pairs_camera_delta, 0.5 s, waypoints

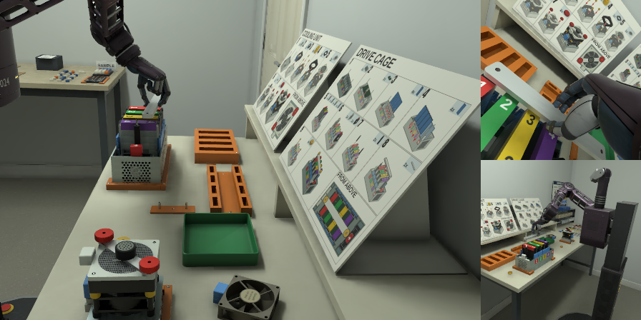R -221 -150 1043, -1 93 37, 100 -1 6, 19, tips 13 21 105, 20 53 106, 5 53 105, -8 36 47, -19 35 43. Base. Camera 458, 6 -93 -37

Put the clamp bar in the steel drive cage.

position x=-38 y=-10 z=+38 rotation rx=+0.0 ry=-0.1 rz=+0.1 grip=-15 thumb thumb_x=+1 thumb_y=+16 thumb_z=-5 index index_x=-2 index_y=-10 index_z=-3 middle middle_x=+0 middle_y=-6 middle_z=-2 ring ring_x=+0 ring_y=-1 ring_z=+1 little little_x=+0 little_y=+0 little_z=+0 | base forward=+0 left=+0 turn_left=+0.0
